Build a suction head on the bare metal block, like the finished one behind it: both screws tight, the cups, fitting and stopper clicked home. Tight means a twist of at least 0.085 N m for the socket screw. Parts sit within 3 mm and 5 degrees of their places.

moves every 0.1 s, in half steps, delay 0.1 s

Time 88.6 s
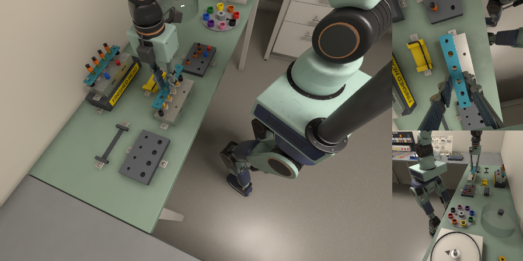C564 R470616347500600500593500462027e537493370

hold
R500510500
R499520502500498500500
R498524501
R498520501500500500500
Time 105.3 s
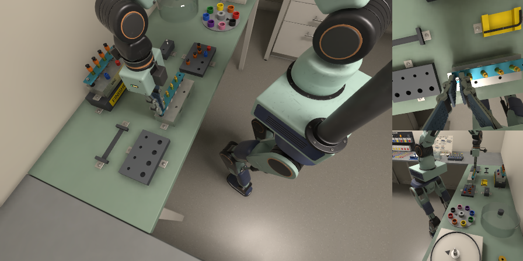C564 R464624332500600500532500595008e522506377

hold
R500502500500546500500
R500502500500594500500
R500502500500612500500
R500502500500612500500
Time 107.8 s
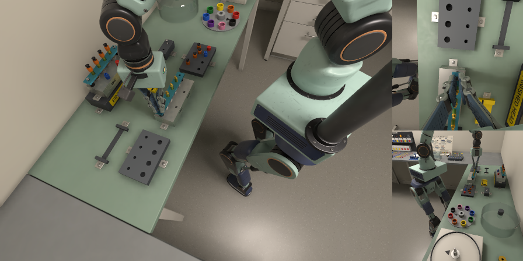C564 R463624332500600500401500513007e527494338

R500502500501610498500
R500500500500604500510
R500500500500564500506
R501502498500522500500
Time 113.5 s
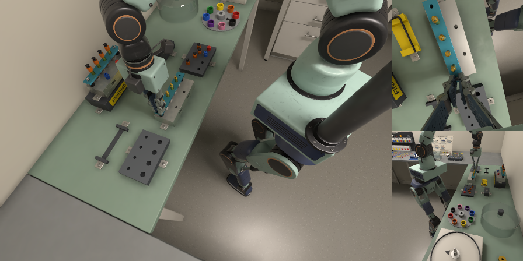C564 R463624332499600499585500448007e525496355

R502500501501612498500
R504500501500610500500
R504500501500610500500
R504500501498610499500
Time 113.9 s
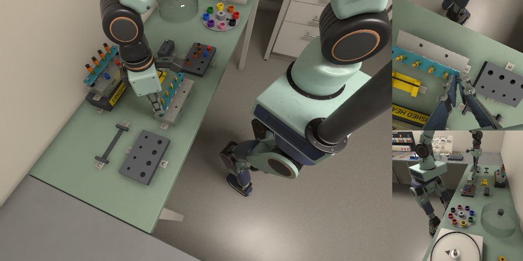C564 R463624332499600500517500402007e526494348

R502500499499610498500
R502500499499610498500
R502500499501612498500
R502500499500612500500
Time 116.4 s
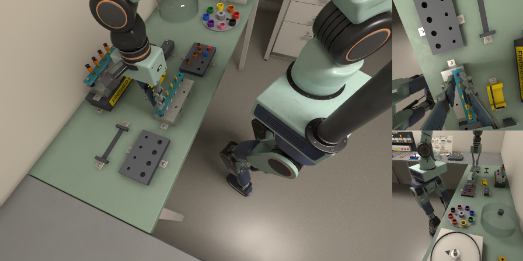C564 R463618332500600500404500529014e531491334

R500502500502388501500
R500500500502388501500
R500500500500388500500
R500500500500388500500
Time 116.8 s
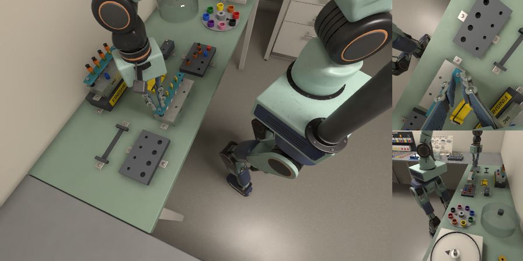C564 R463618332500600500414500449014e531491338

R500500500500390500500
R500500500500390500500
R500500500502388501500
R500500500502388501500
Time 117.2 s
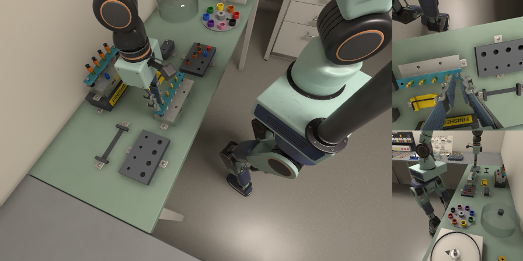C564 R463618332500600500480500402014e530492343

R500500500501388498500
R500500500501390498500
R500500500500390500500
R502500501500388500500
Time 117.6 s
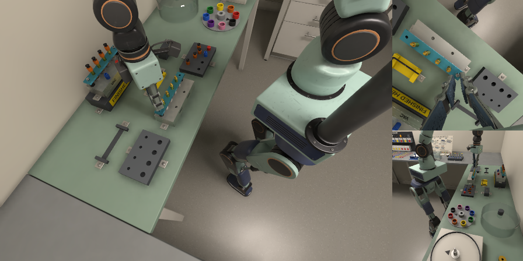C564 R463618332500600500560500420014e530492349

R500500500500388500500
R500500500500390500500
R500500500500390500500
R500500500500388500500
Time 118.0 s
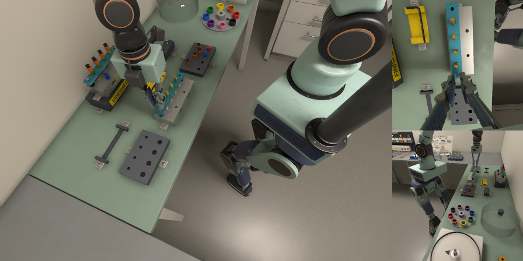C564 R463618332500600500600500491014e529494354

R500502500500388500500
R500500500502388501500
R500500500500388500500
R500504500500396500500
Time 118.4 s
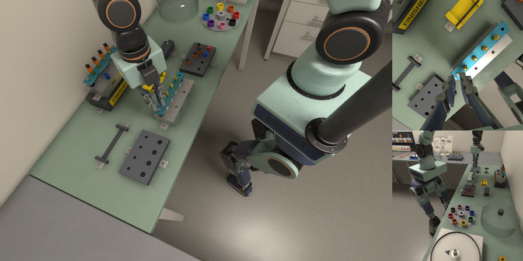C564 R464618332500600500573499568014e528496361

R500520500500434500500
R501534498
R501532498
R500520500499500502486
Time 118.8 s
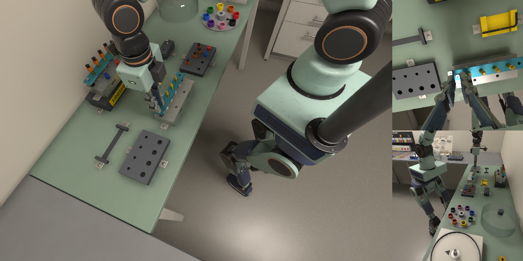C564 R464622332501600500531500595014e525499366

R499510502
hold
hold
hold
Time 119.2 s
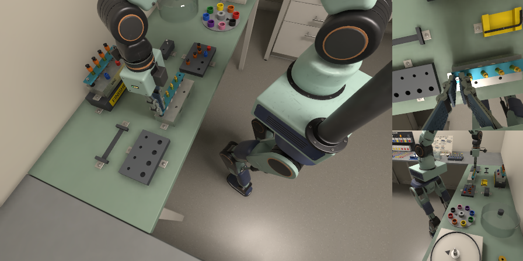C564 R464624332500600500531500595008e523500366

hold
hold
hold
R500502500500548500500
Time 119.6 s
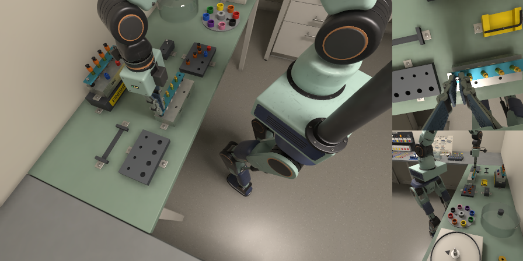C564 R464624332500600500531500595007e523500367

R500502500500594500500
R500502500500612500500
R500502500498612499500
R500500500498612499500
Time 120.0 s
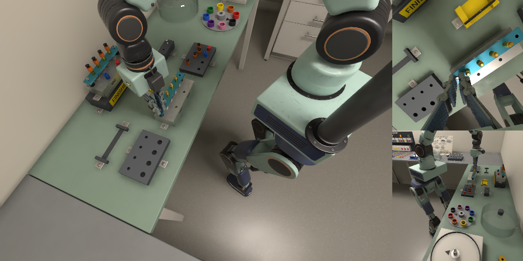C564 R464624332500600500576500565007e524498361

R500500500500610500500
R500500500501612498500
R502500501501610498500
R502500501500612500500
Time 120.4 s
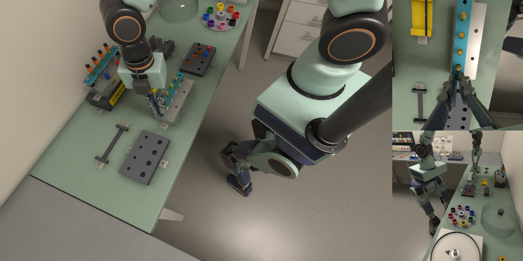C564 R463624332500600500599500486007e525496354

R502500501500612500500
R502500501498610499500
R502500501498612499500
R502500501501612498500
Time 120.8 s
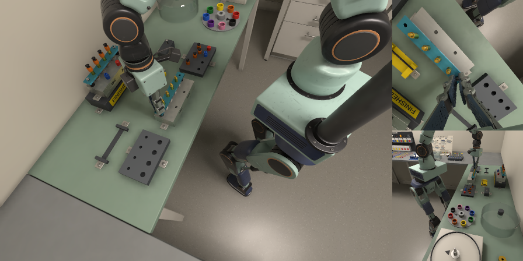C564 R463624332499600500557500418007e526494348

R502500501501610498500
R504500499500612500500
R504500499498612499500
R502500499498612499500
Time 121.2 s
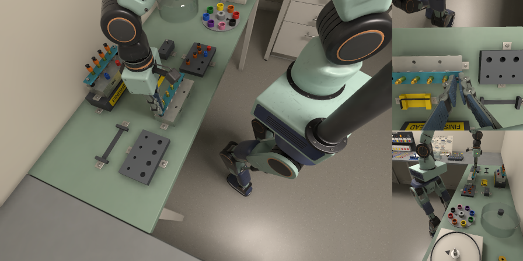C564 R463624332499600500476500403007e527494341

R502500499499610498500
R502500499501612498500
R502500499501612498500
R502500499500610500500
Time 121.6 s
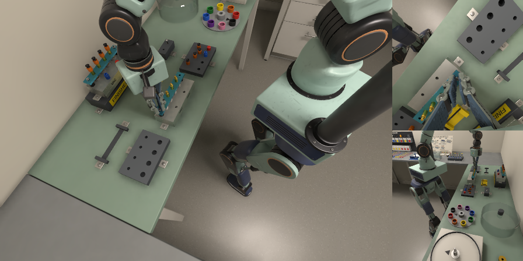C564 R463624332500600500412500453007e527494336

R502500499498612499500
R501500498498612499500
R501500498500612500500
R501500498500612500500
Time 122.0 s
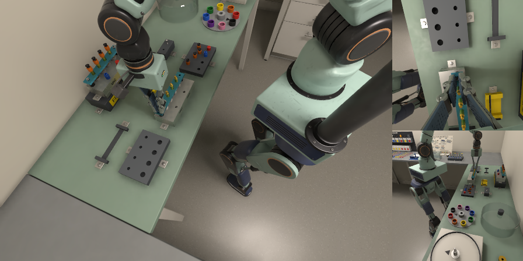C564 R463624332500600500406500534007e528494330

R501500498500602500510
R499500498500566500506
hold
R499502502
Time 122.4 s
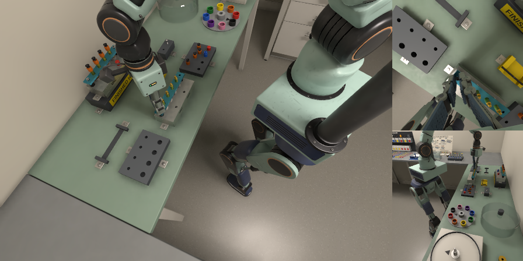C564 R463624332500600500450500586014e528495325

hold
hold
R500500500500500500500
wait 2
R500474500
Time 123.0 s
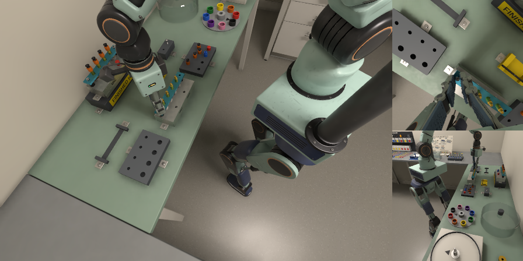C564 R463624332500600500451500587014e528495325

R500452500500492500500
R500462500500454500500
R500488500500412500500
R498500499501394498500
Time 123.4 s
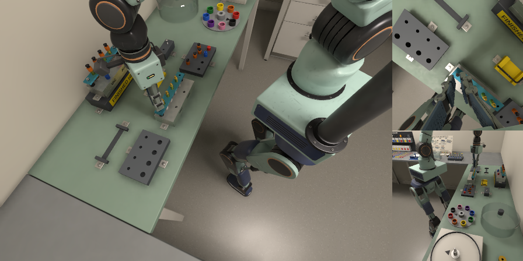C564 R463618332500600500439500579014e532492327

R500500500500390500500e497500516
R500500500500388500500
R500500500500390500500
R499500502500390500500
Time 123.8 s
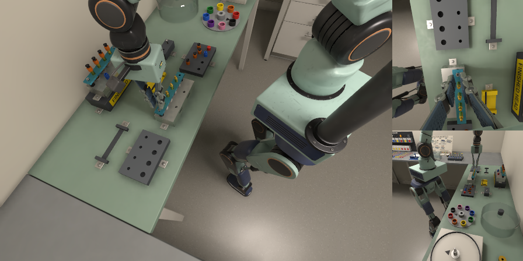C564 R463618332500600500400500509014e531492331

R500500500500388500500
R501500498500388500500
R501500498500390500500
R500502500500390500500
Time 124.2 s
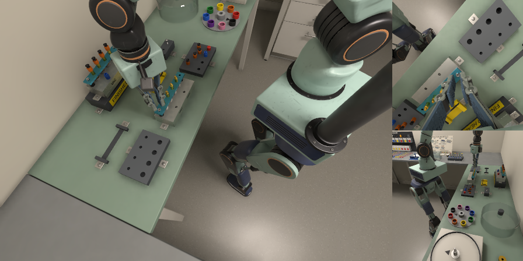C564 R463618332500600500426500432014e531492336

R500502500500390500500
R500500500500390500500
R502500501500390500500
R502500501500388500500
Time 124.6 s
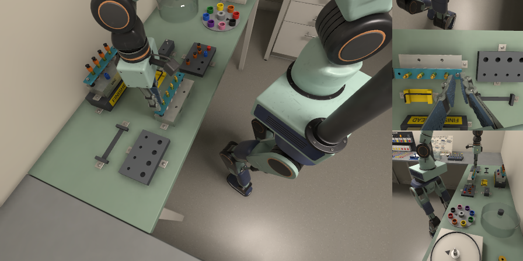C564 R463618332500600500500500400014e531492341

R500500500500390500500
R500500500500388500500
R500500500500390500500
R500500500500390500500
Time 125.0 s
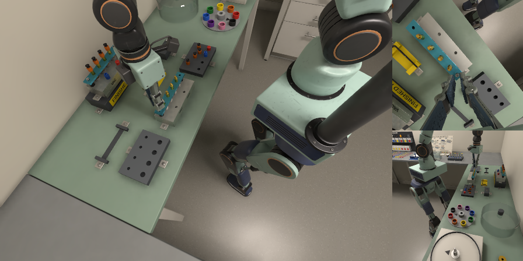C564 R464618332500600500574500433014e530492346

R498500499500388500500
R500500500500388500500
R500500500500390500500
R502500501500390500500
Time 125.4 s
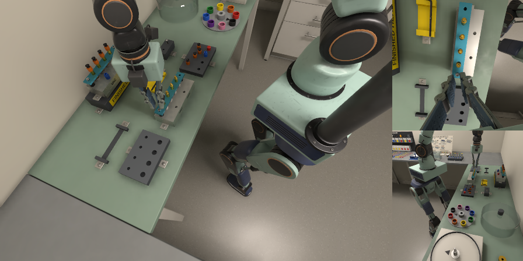C564 R463618332501600500600499510014e529493352

R500500500499390502500
R500502500499390502500e498506522
R500504500502398501500
R500520500502436501500
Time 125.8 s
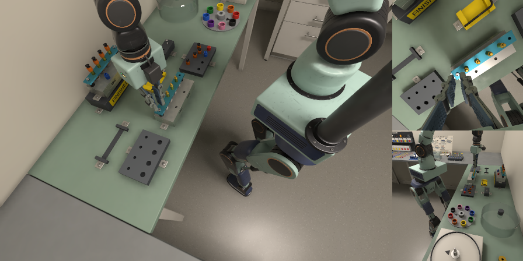C564 R464618332500600500560500580014e529494358

R500534500
R500534500
R500520500500500500486
R501510498
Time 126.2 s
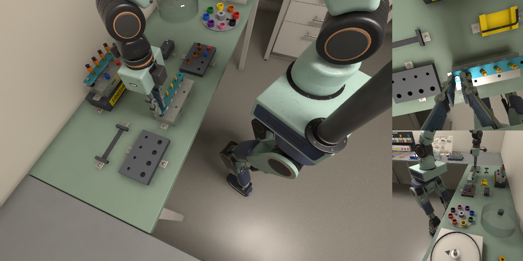C564 R464623332500600500535500594014e525497360

hold
hold
hold
hold
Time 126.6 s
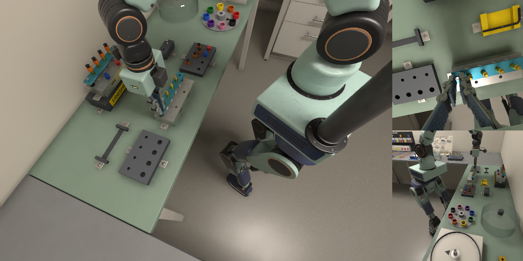C564 R464624332500600500534500594008e524497360

hold
hold
R500502500498546499500
R500502500498590499500
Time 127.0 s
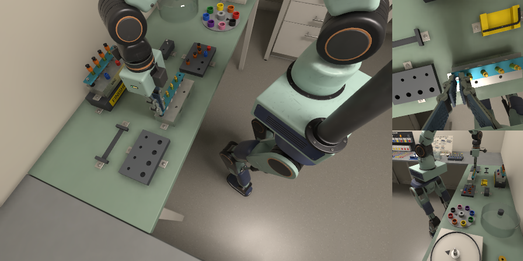C564 R464624332500600500538500592007e524497360

R500502500500608500500
R500502500500608500500
R500502500500608500500
R500502500498606499500
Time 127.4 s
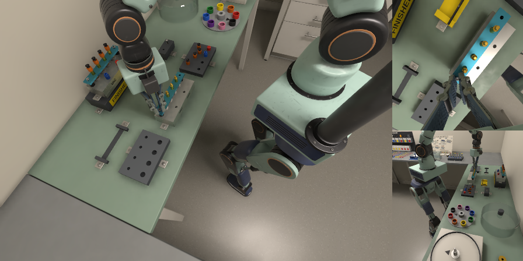C564 R463624332500600500593500537007e525496354

R502502501498606499500
R502502501500606500500
R502500501501608498500
R502500501499608498500
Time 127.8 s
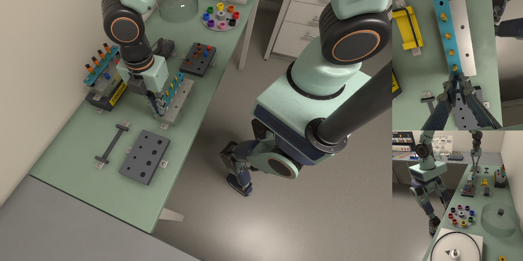C564 R463624332499600500591501459007e526494348

R502500501498608499500
R502500501500606500500
R502500501501608498500
R502500501501606498500
